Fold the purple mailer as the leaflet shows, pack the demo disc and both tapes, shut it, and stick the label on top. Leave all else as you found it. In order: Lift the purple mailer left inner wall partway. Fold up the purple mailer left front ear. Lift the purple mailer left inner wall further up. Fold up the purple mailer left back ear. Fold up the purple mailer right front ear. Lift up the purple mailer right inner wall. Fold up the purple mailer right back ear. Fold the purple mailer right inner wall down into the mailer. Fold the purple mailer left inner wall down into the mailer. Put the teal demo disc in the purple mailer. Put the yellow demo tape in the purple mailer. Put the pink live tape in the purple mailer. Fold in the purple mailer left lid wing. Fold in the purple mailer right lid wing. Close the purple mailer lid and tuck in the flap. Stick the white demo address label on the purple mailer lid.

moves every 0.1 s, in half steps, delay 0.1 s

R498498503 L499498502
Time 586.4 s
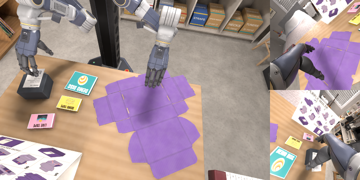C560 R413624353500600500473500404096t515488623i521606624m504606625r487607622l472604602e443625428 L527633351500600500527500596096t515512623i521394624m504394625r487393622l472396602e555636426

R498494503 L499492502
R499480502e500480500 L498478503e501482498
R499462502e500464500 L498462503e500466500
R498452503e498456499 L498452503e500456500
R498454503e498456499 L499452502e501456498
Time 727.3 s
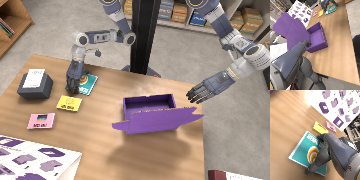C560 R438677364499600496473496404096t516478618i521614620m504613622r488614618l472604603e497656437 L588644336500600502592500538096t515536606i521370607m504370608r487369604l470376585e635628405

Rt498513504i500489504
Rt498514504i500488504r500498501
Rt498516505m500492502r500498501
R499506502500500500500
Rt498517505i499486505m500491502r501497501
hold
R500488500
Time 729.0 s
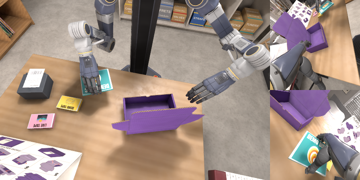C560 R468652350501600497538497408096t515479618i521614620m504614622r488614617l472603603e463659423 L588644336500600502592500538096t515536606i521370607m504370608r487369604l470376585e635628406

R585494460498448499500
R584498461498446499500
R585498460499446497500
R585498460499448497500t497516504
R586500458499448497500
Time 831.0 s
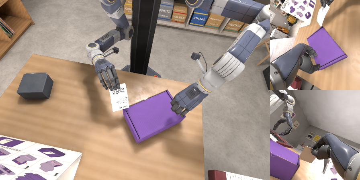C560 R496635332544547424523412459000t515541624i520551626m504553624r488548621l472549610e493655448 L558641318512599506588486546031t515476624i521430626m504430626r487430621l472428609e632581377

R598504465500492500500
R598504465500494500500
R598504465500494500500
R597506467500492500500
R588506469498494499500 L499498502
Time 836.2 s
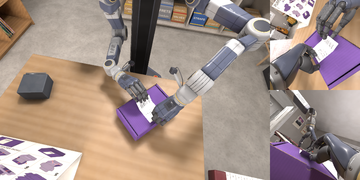C560 R516648330560546434531411466031t516522625i520568626m504568626r487568622l473571610e485658443 L540656313510599506588488547033t515476624i521429625m504428626r487430621l472428609e619588367

R409468499505474508500t498497499i501506500m500506500r500506500l500506500 L489490531i499498500m500502499
R408476494507472511500t498494500 L481496540i500503499
R404482489510472515500t498494500i500503500r500503500 L485510528i501504499m500502499
R402484485510474518500t498495500 L496518511
R403484484510474518500 L498518503i500502500e497504498
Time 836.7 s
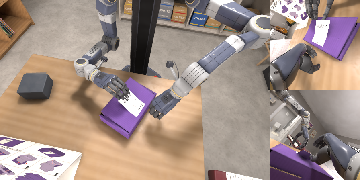C560 R492642329569556454547417471040t515519624i521574626m504574626r487574622l473576610e466660422 L538656320512599507587486547032t515476624i521429625m504430626r487430621l472428609e620587368

R403486484510472518500t499498500e395464419 Li500501500
R403486484512472519500e395454423 L500488504
R410488486510476518500e408448431 L497472510
R446490493506486510500 L488476528
R482494499 L482490543
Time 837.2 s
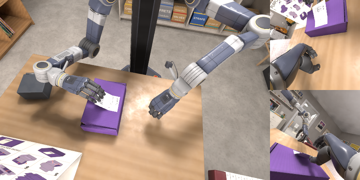C560 R467639325567570476566428477043t515516624i521574626m504574626r487575622l473576610e443649404 L537654321512599507587486547031t515476624i521430625m504430626r487430621l472428609e620584368

Rt500501501 L486508536
L494518518
Rt500502500 L499520506
L501514503
L502496501
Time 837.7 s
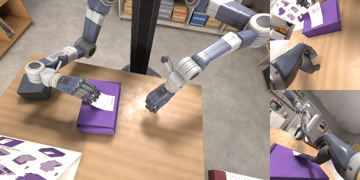C560 R466639325567570477566429477041t515518625i521574626m504574626r487575622l473576610e442649404 L534657327512599507587486547031t515476624i521430625m504430626r487430621l472428609e620585368

Re500500500 L503476502e502482501
L516448508e516466512
L533428519497498501500t500504500i500496500m500496500r500496500l500496500e531458526
L547436542496490502500t500510500i500491500m500491500r500490500l501491500
L557456564497482505500t500509500
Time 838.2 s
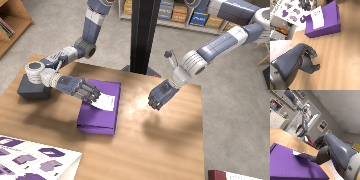C560 R466639325567570477566429477041t515518624i521574626m504574626r487575622l473576610e442649404 L539646329512599506587487548035t515478624i521428625m504428626r487427621l472425609e627576374

L563470577496476507500r500495500l500495500
L565478586496474507500e572482590
L563482589496474507500e572504599
L563482589496472507500e564502611
L563482589495472509500e554496628
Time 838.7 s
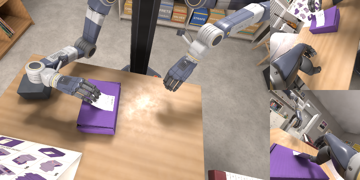C560 R466639325567570477566429477041t515518624i521574626m504574626r487575622l473576610e442649404 L556639351504600503574495568050t515486624i521421625m504421626r487420621l472419609e646572400

Rt500499501 L557484583494476506500e542490632
L534490553498486503500e520494584
L512498519500494500500
Rt501500500
hold
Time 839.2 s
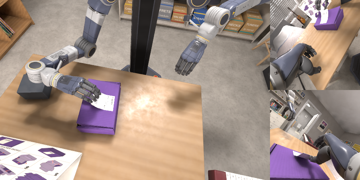C560 R466639325567570477566429477042t515517625i521574626m504574626r487575622l473576610e442649404 L565636365500600499562501578050t515486624i521421625m504421626r487420621l472419609e652571419

hold
hold
R501498505
hold
R502498504
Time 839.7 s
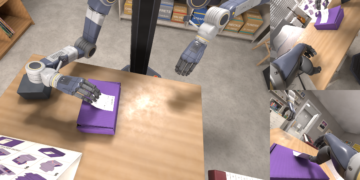C560 R467639325567570476566429477041t514518625i521574626m504574626r487575622l473576610e442649404 L565636365500600500562500578050t515486624i521421625m504421626r487420621l472419609e652571419

R502498504500498500500t501500499
hold
hold
Rt502499500 L499498502
hold
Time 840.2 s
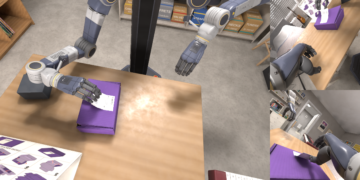C560 R467639325567570477567429478041t514518624i521574626m504574626r487575622l473576610e442649404 L565636365500600500562500578050t515486624i521421625m504421626r487420621l472419609e652571419

Rt500501501 L478500494503494499500t500494500i500505500m500506500r500505500l500507500
L439500482504484500500l500509500e470520379
Rt499502500 L408500471504474500500i500505500m500506500r500505500l500504500e438534330
R498502499 L396498468504470500500t500496500i500505500m500505500r500505500l500503500
L396498471504470500500t500496500i500504500r500505500
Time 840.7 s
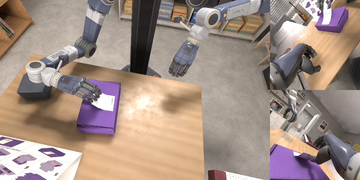C560 R467639325567571477567429477040t515519625i521574626m504574626r487575622l473576610e442649404 L551636360500600503551497586038t515480624i521427625m504428626r487426622l472426610e640575388

L397498473504472500500t500501500i500501500m500501500r500503500
R500498504t500501500i500499500m500499500r500495500l500495500 L399498474506472501500t500492499i500504499m500502499e374496399
R498500503t501506499i500496499m500498499 L400498473506472501500t500498500i500501500m500500499e375494421
R495504504498498496500t500503500i500496500m500496500r500497500l500499500 L398500472506472501500t500494499i500503499m500502499e376498438
R492508505498496492500t500503500i500498500m500498500r500499500l500499500 L400500473504472500500t500502500i500499500m500499500e374504453
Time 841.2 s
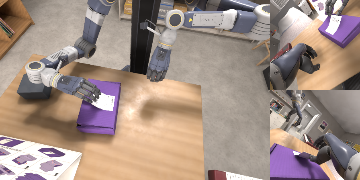C560 R466639325567570477567429478035t515522624i521572625m504573625r487570622l472572610e442649404 L523636352498600509526492596029t515475624i521431625m504431625r487429621l472427610e606575361

R491508504497496489500t500509498i500495499m500497499 L403500472504472500500e382508467
R491508504497496489500t500501500i500499500m500499500 L405502471504474500500e387512479
R491508504496494491500t500506499i500496499m500497499 L412506471504478500500e399512489
R491510504496494491500t500499500i500501500m499500500 L423514468502484501500e416514496
R492510505496494491500t500497501i500501500 L436522466502490501500e434518500
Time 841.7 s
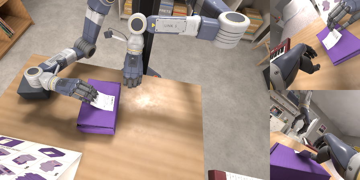C560 R464642326575563478560422483025t515528623i521567625m504569625r487570622l472572610e442649403 L497637343496599514502486599031t515476624i521430625m504430625r487429621l472427610e576578356

R492510505496496491500i500502501m500500501 L447530468e442524503
R493508503498496492500 L452534467e453524505
R495508504500496493500 L455536466e452526506
R498506503499498495500 L461534472e461524507
R499506502 L468536483e465522507
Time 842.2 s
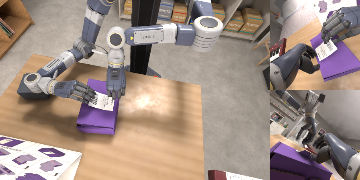C560 R462644327581556480554417487030t515524624i521569625m504569626r487570622l472572610e442648402 L482646334495599515499485599031t515476624i521430625m504430625r487429621l472427610e562584358

R501508503499500497500 L476536493
R501506503 L484536500
R503506502499500497500 L490530501
R502506501 L497526505i500499501
R501504503 L501520503
